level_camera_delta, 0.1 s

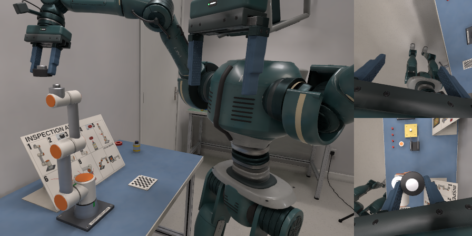R -373 37 631, -6 94 -34, -98 0 18, 44. L 65 26 344, 0 100 0, -55 0 84, 110. Base. Camera 1348, 1 25 97, 100 -4 0

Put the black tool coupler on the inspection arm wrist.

R528507495500500500488 L501500499500500500500
